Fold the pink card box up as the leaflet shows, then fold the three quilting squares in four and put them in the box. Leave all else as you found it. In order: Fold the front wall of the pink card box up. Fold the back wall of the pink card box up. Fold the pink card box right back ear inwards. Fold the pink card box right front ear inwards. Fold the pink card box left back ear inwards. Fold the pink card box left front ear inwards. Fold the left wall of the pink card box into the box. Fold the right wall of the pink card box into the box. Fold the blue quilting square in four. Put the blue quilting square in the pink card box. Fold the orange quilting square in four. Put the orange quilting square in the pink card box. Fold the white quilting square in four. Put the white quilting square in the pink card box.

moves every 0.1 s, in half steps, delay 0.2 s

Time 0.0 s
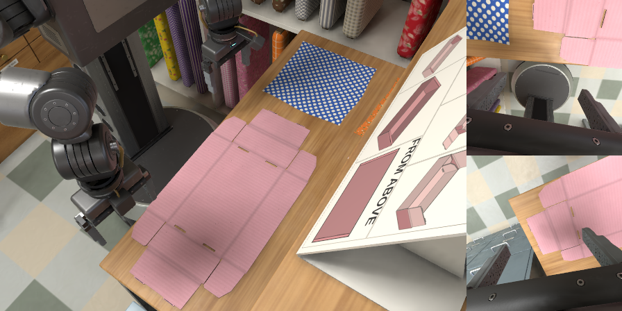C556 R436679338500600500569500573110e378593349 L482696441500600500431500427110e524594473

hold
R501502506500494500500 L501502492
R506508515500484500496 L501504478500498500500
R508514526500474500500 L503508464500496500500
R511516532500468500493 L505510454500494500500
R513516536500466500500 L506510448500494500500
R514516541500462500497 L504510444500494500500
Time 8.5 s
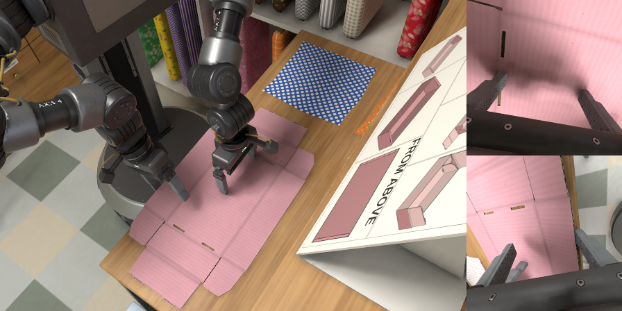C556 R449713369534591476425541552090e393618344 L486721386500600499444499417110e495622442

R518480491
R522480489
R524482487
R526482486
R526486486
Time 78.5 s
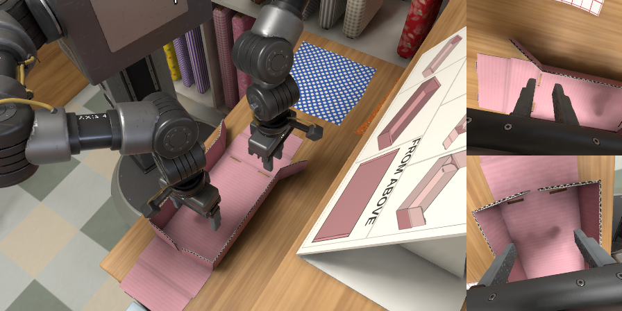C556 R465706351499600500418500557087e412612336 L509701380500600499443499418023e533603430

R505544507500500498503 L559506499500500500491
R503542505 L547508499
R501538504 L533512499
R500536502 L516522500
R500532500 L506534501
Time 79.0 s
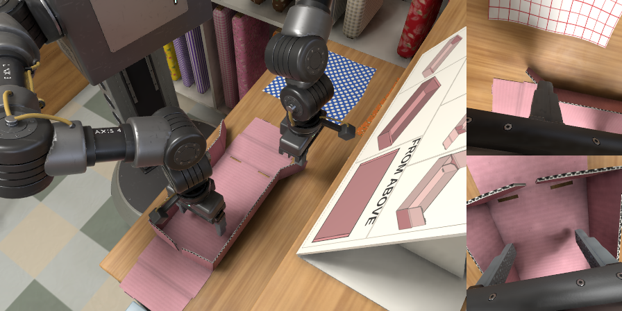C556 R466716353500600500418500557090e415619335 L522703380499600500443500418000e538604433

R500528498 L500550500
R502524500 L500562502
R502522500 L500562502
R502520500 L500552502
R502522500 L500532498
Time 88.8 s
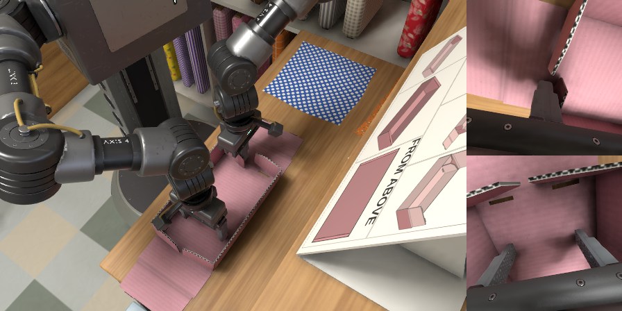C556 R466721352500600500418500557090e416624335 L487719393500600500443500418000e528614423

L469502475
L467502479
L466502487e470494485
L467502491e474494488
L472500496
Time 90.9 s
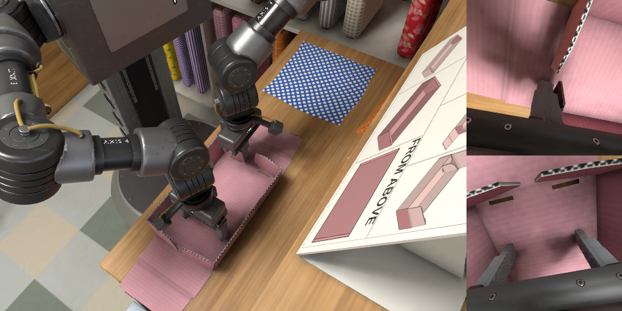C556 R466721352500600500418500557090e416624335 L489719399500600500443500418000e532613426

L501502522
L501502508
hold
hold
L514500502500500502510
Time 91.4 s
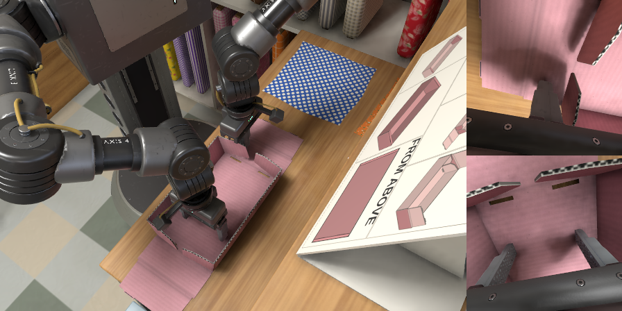C556 R466721352500600500418500557090e416624335 L490719405500600500443500418000e533612427

L525500508500500502519
L537498512498500502500
L539500512498500502513
L539500512498500502500
L535500511498500502511
L533500511
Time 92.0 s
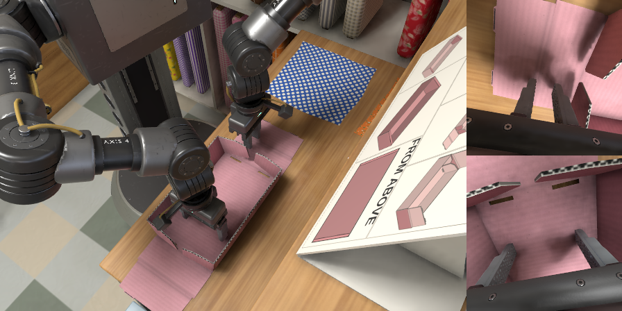C556 R466721352500600500418500557090e416624335 L497718408499600498443498418030e541612433

L531502511500500502513
L531504509500500502500
L529504508498500502511
L527504508
L523504508500500502504
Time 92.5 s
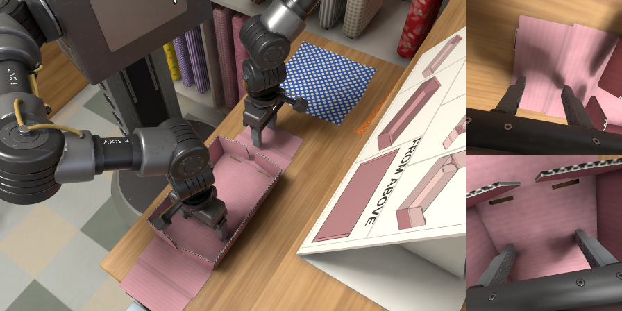C556 R466721352500600500418500557090e416624335 L504718411498600496443496418066e547612439

L520504503500500502500e510494514
L514506500e509498509
L508506499
L502510498
L503512496
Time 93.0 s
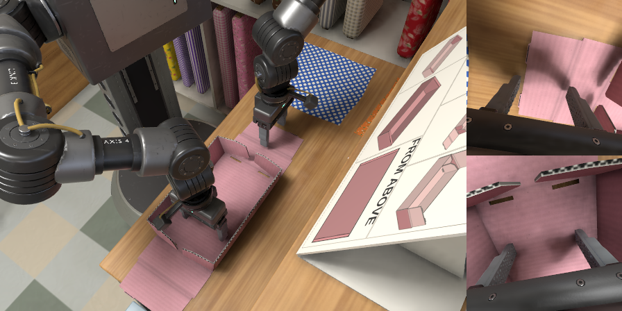C556 R466721352500600500418500557090e416624335 L508719412497600496443495418070e550612443

L501516496
L501514496
L501512496
L501508496
L499508494
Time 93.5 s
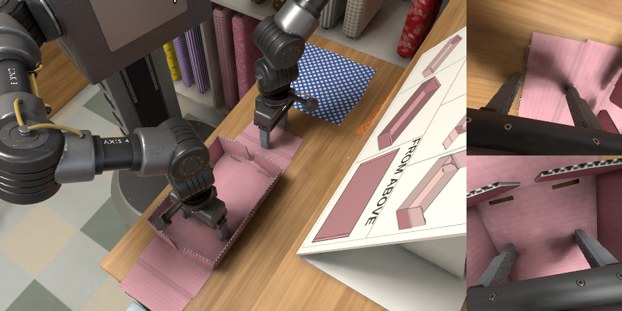C556 R466721352500600500418500557090e416624335 L508721412497600496443495418070e550614442

L497506491
L496506489
L494506487
L494506487
hold
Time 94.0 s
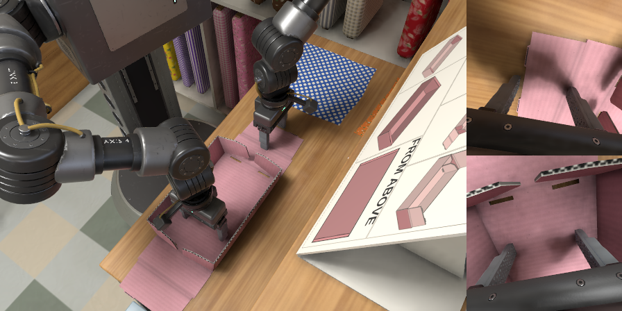C556 R466721352500600500418500557090e416624335 L508722412498600497443496418071e549614440

hold
L497502491
L499500492
L499496494
L501492494
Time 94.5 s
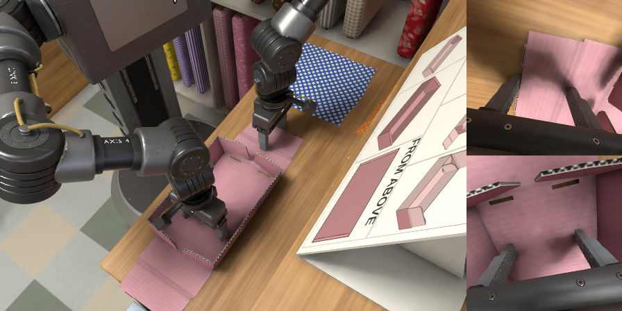C556 R466721352500600500418500557090e416624335 L507722411498600497443496418071e549614440

L499488494
L499486494
L499484494
L499482494
L497478491
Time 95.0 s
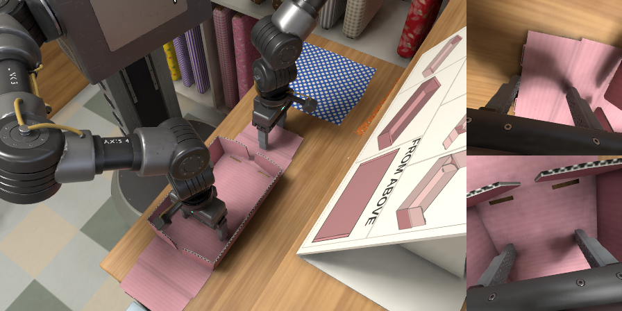C556 R466721352500600500418500557090e416624335 L507719411497600496443495418071e549612441

L497476491
L496474489
L496472489
L494468487
L492464483498500502500
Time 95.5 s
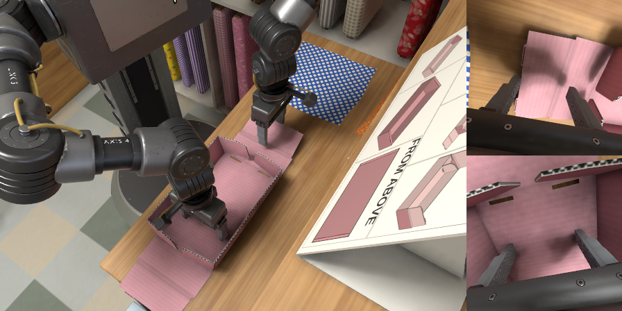C556 R466721352500600500418500557090e416624335 L506713410497600496443495418071e548607442

L491462480
L491464482498500502500e489468504
L491466482497500504500e491470507
L489468480495500503500
L489470478493500505500
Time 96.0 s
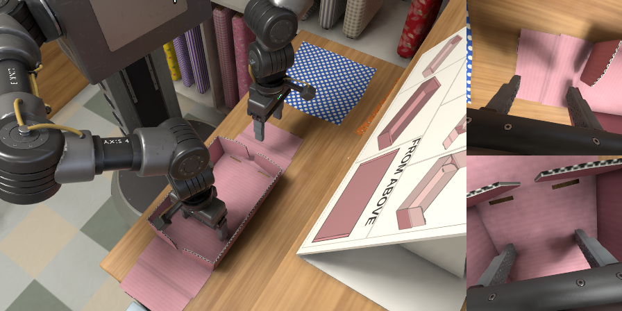C556 R466721352500600500418500557090e416624335 L504705407496600494443493418070e546600443

L489474478493500505500
L491478480495500505500
L492482483495500503500
hold
hold
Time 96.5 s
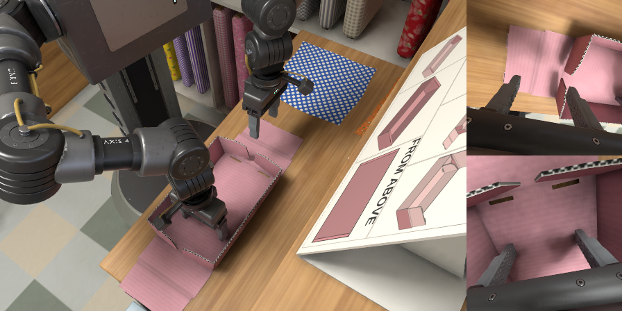C556 R466721352500600500418500557090e416624335 L501697402493599489444487418070e546597445

L503502496
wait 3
R500514500 L500512498495500505492
R500504502 L498520500491500509482
R500494502 L499528504486500512500
R498480502500498500496e496476501 L497528506482500511477
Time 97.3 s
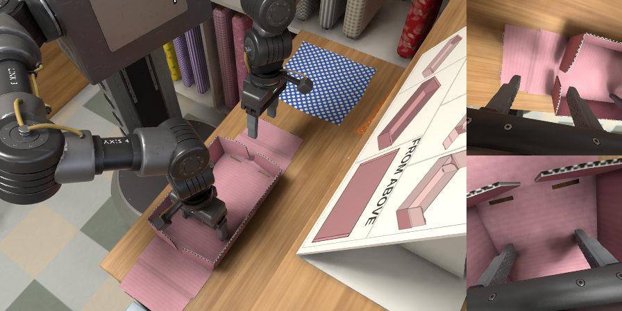C556 R466721352500600500418500557090e416624335 L501698402491599487444484419070e548599447

R496462501 L497528508480500511500
R496448501503500496488 L495530507480500513489
R496442501505502495500 L495532507480500513500
R494440499505500493492 L495534505480500513491
R494446501505500491500 L495534503482500513500
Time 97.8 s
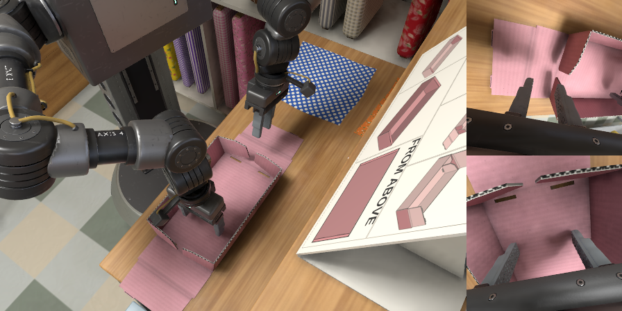C556 R466714353501600501418501557078e412617335 L500705403481594473447467422029e558610454

R491458505508500489492 L496532501484500512491
R485474508510500487500 L496530499484500510500
R476486509513498484492 L496530497486502510496
R463494515515498480500 L499530496486500510500
R454496521518498476492 L494530497489500508495e511538518
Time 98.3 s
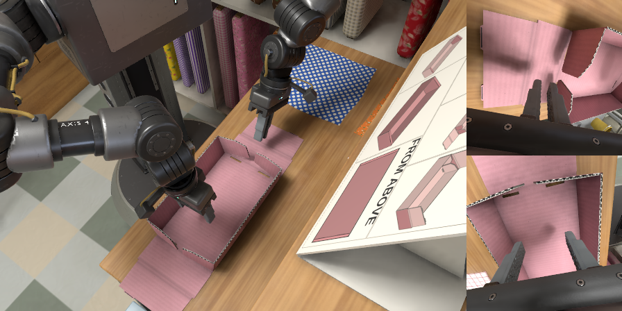C556 R463703354510599507418505557056e400613332 L499712403472587460450451428005e566625462

R450494525518496474500 L478530499491502509500e486478474
R452494523516496474500 L486522500e454408430
R450496521516496476493 L506514499496498501500e443394425
R452496521516498476500 L519510497e460434454
R460496522515498480496 L510510500e483480479
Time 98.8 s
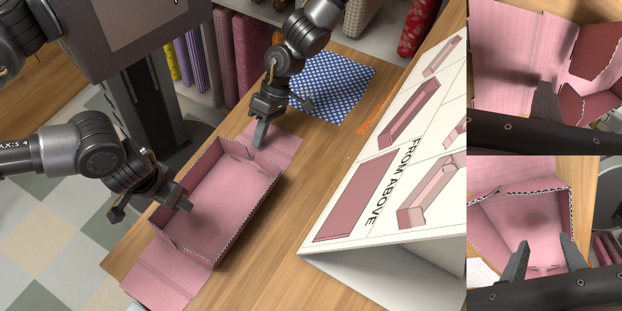C556 R452702359531593521418514556039e374620328 L497719403467582454453443433000e561616455

R471496518510498485500 L504512501500500500500
R484502510507498491497 L500510500
R493514505 L500512500
R504528503
R510538501
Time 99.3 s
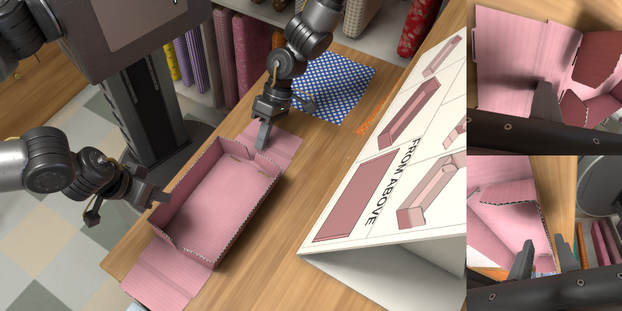C556 R445702363541587529419519556032e359626329 L499720403468582452454442433000e558614453

R514548502500500500497
R516552500e521526493
R514550500e523522495
R512542500
R510530501
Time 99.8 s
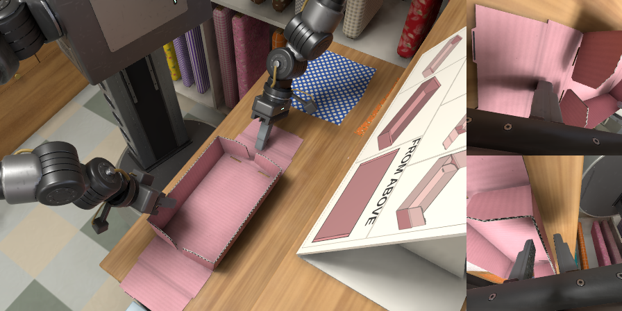C556 R448712363541587529419519556029e363632328 L499720403467582452454442433000e559614453

hold
hold
hold
R500500498500500500483
hold
hold
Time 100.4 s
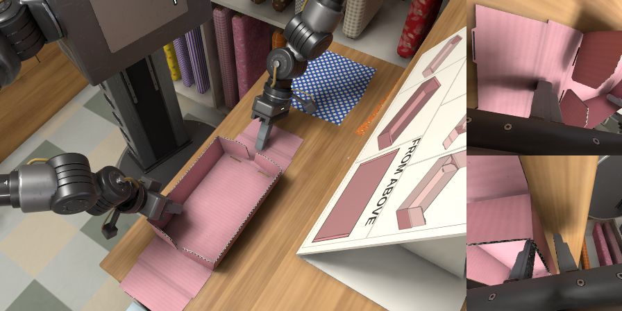C556 R449717363541587529419519556029e365634328 L499720403467582452454442433000e558614453

hold
hold
hold
R500500500500500500488
hold
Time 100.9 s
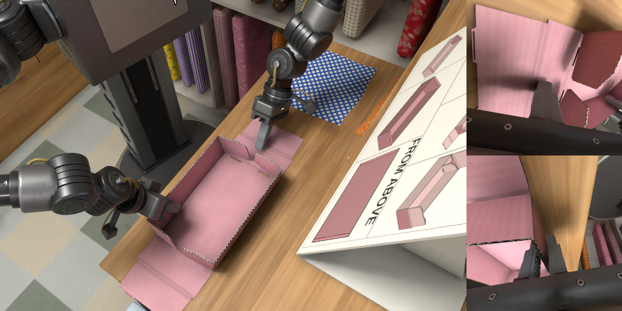C556 R449717363541587529419519556012e365634328 L499720403467582452454442433000e559614453

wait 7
R500498502
hold
hold
hold
R502494500500498502500
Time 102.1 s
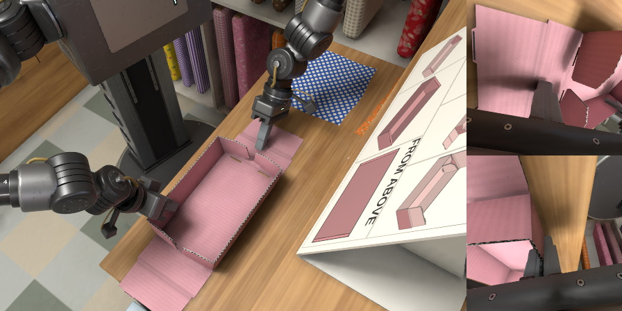C556 R449716363541587528420520556002e365634328 L499720403467582452454442433000e559614453

R502486502495498505500
R504476503489500508500
R505468505486500510500
R507462509482498513500
R508454511478498515500
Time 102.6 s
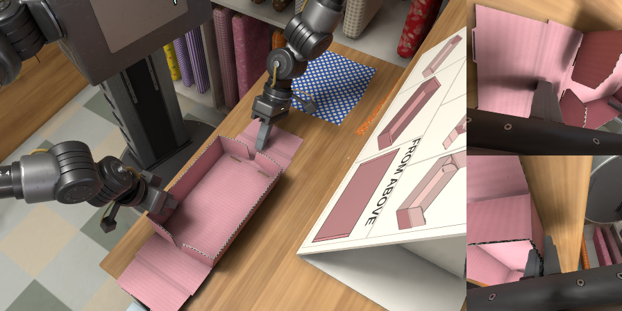C556 R449712364536590522419519555002e370629327 L499720402467582452454442433000e558614453

R512448514473498518500
R514446516473498520500
R517444521473498520500
R519446523471498520500
R520448527471498520500
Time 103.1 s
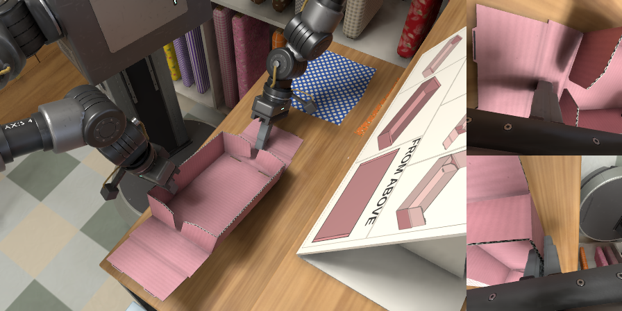C556 R451700367522598502416518551002e392611331 L499720402467582452454442433000e558614453

R522450530470498522500e626406576
R525452534470498522500e625396600
R525454534473498520500e611402612
R524462532475498518500e591420611
R522468530480500515500e573434606
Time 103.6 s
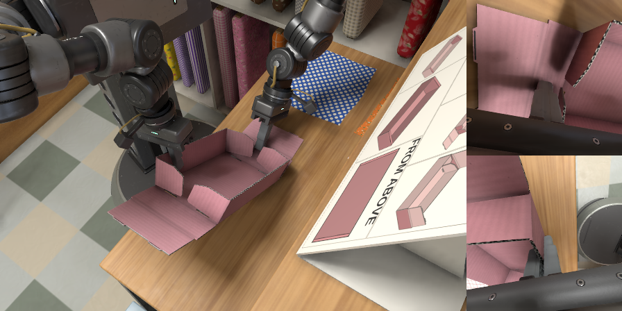C556 R456688374505597477413515547002e421588351 L499720402467582452454442433000e559614453

R518476525482500513500e557454590
R517480523486498510500e544472569
R513486518491498509500
R510492512493498505500
hold
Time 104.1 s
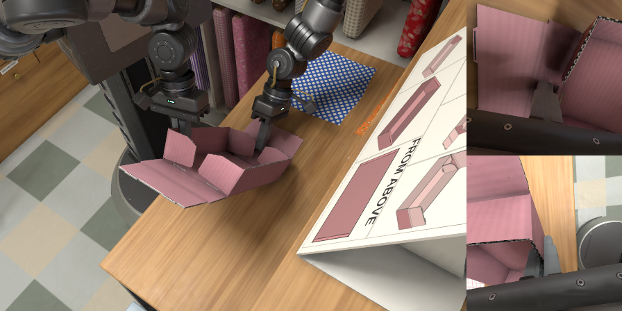C556 R460682380494592461411513544002e436577371 L499720402467582452454442433000e559614453

hold
R497506493507500497500
R492514487513500494500
R485524478520500489500
R482532471525500483500
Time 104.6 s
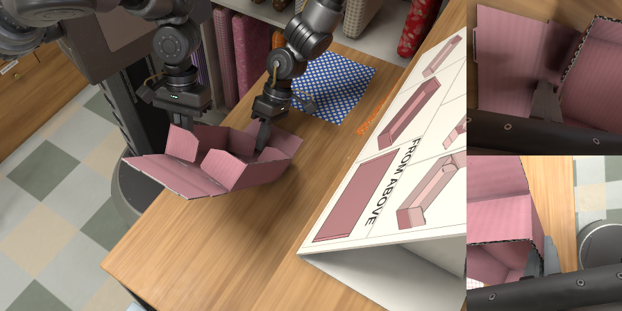C556 R460682380495593462411513544002e435578370 L499720402467581452454442433000e559614452

R479540466529500480500
R479544466531500480500e400566386 L500506502
R480544469529500480500e396574395 L502502502
R484544473527500482500 L502496502
R485544478527500482500 L503488505
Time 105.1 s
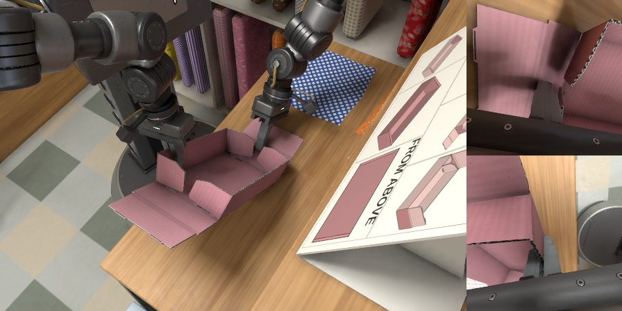C556 R455691372509598484414516548002e414589346 L499720403467582452454442433000e559614453

R485544480527500482500 L505480505e508490517
R485544478525500483500 L509472505502500498500e514488528
R487542480521500483500 L511468508e517488535
R488544484523500483500 L514466512505500497500e517484537
R488546486525500483500 L516466517e518486541
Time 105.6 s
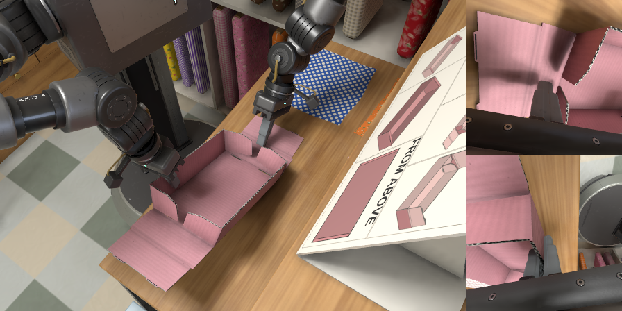C556 R452701367523597505416518551002e391607331 L500715404468583454453444432000e561611457

R490546486525500483500 L519466521505500497500e521488548
R492544489520502485500 L522466526505500497500e521488552
R493540493518502487500 L527468534505500497500e521490560
R495536493516502488500 L533468539505500497500e522492566
R497528495514500490500 L531472537505500497500e519498562
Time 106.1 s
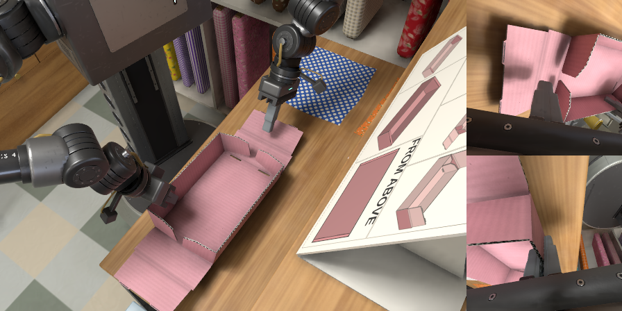C556 R449712364536591522418519554002e372624328 L505707409470585456452447430000e565608469

R498520498509500493500 L526476528504500499500e516502553
R500512500505500497500 L515486518e511504534
R500504500 Le502502512
hold
hold
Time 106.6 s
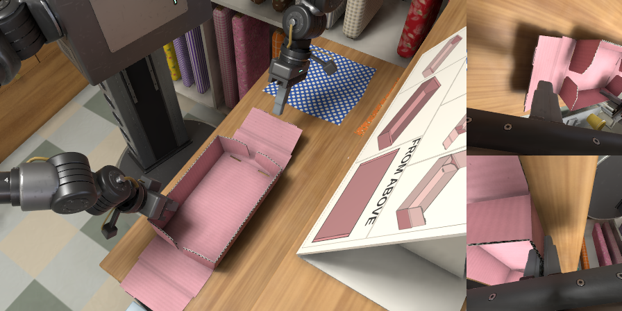C556 R449716363540587529419519556002e367630328 L510702415471586458451449429000e569608480

hold
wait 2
R500500502 L498498502
hold
R500500502
hold
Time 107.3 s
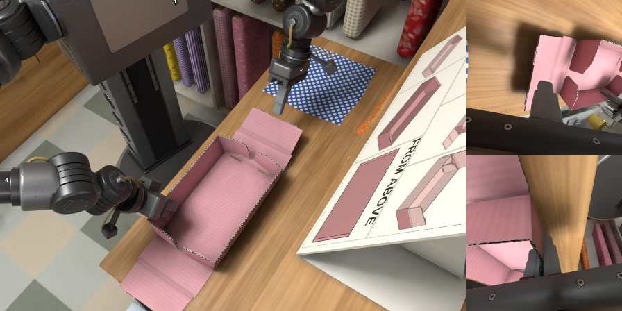C556 R449716363540587529419519556002e367630328 L510702415471586458451449429000e569608480

hold
R500500500502500500520
hold
hold
hold
hold
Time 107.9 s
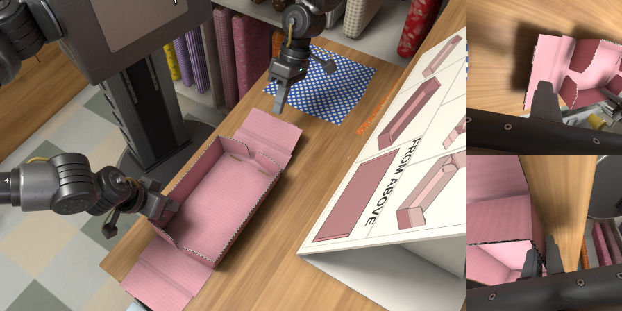C556 R449716364540587529419519556022e367630328 L510702415471586458451449429000e569608480

hold
R498490502500500500504
R494472501
R488452500498500500507
R486440500
R486440500500500500507
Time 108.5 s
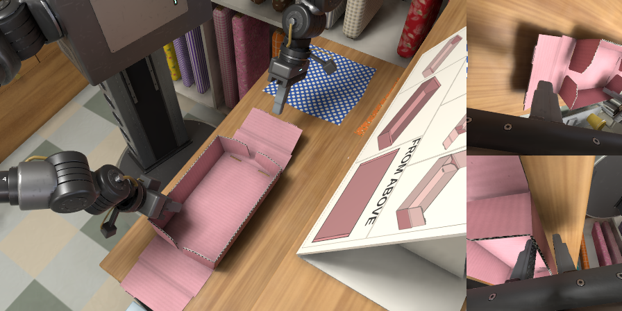C556 R448713364540587529419519556033e365627328 L510702415471586458451449429000e569608480

R490452500
R496468499500500502507
R509484497497500506500e520474499
R523496495494500511509 L502500502
R537502493489502519500 L503502505502498500500e503510505
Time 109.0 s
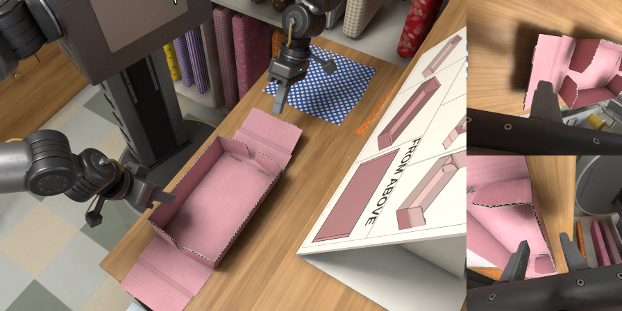C556 R446702363540587528419519556047e362621329 L510702415471586458451449429000e569608480

R548504491484504524509 L507504507504494503500e505516509
R558504489481504530500 L508504511505488505500e508520515
R561504487479504531509 L510506516507484505500e511522520
R559502487479504529500 L511510520509482505500e513528522
R552502488482502528505 L511510518507482505500e511528522
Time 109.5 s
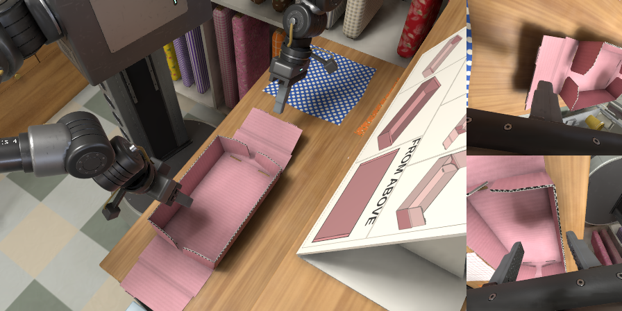C556 R458703361522596517418509556075e389611330 L511703417472587459457451424000e570611483

R544500488485502522500 L509512518507484507500
R532506491487502518505 L508512515507486505500
R519516493490500513500 L506512511505488505500
R511534496493500509504 L503512505504492503500
R509550495493500505500 L502514500
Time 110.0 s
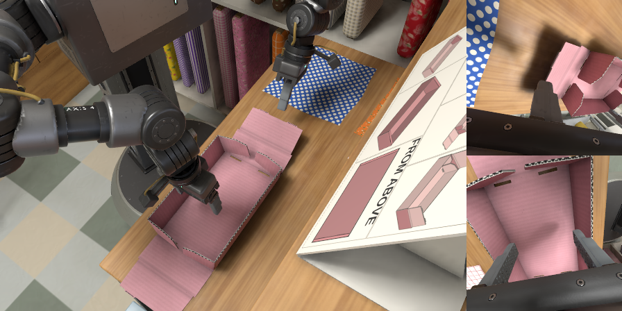C556 R467703359505600505418501557085e412607337 L514705421473588461469454417000e572616487

R509558497493500505500 L500518498
R507556497 L498522498
R504550499498500502500 L495524495
R500540498 L493524493
R500532500e510516501 L493524491
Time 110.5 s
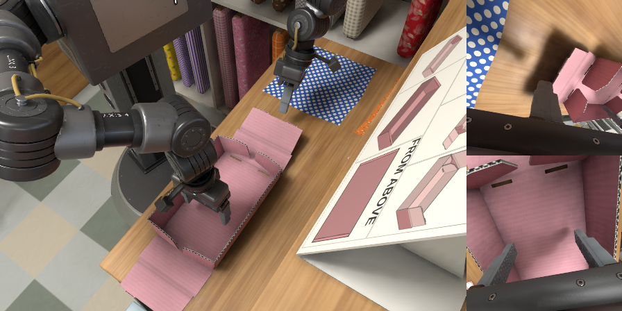C556 R469715358500600501418500557089e420616338 L514710421473588461471454416000e573620485

R500526500 L495524491
R502524500 L495522493
R502518500 L495516495
R502520500500500500500 L497512495
hold
